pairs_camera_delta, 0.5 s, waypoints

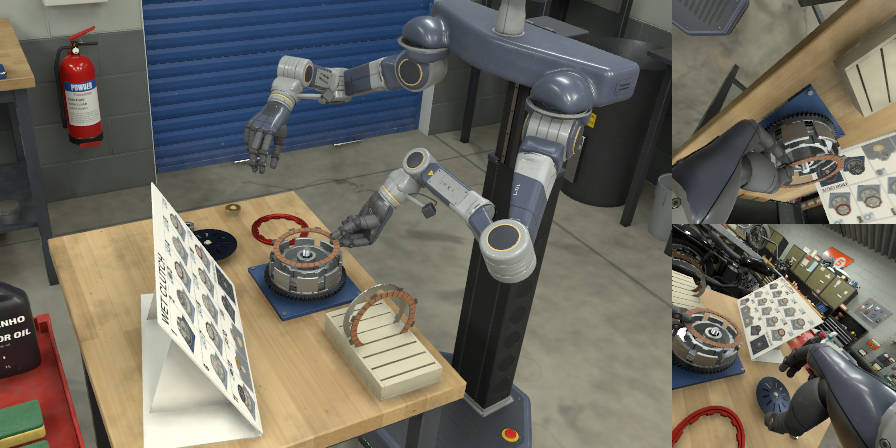R -156 -133 1651, -17 95 26, -35 18 -92, 60, tips 15 10 125, 24 84 125, 6 84 126, -10 40 66, -22 39 59. L 0 30 1559, -91 27 -33, 2 -75 -66, 0, tips 14 -41 124, 16 -53 125, 6 -45 63, -10 -43 56, -22 -42 51. Base. Camera 950, 5 -85 -53

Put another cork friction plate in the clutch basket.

R: position x=+0 y=+0 z=+0 rotation rx=+0.2 ry=+0.0 rz=-0.1 grip=+1 thumb thumb_x=+0 thumb_y=+0 thumb_z=+0 index index_x=+0 index_y=+0 index_z=+0 middle middle_x=+0 middle_y=+0 middle_z=+0 ring ring_x=+0 ring_y=+0 ring_z=+0 little little_x=+1 little_y=+0 little_z=-1 | L: position x=-1 y=+10 z=+5 rotation rx=-0.1 ry=+0.2 rz=-0.2 thumb thumb_x=+3 thumb_y=-19 thumb_z=-8 index index_x=+4 index_y=+20 index_z=-9 middle middle_x=+0 middle_y=+0 middle_z=+0 ring ring_x=+0 ring_y=+0 ring_z=+0 little little_x=+1 little_y=+1 little_z=+1 | base forward=+0 left=+0 turn_left=+0.0
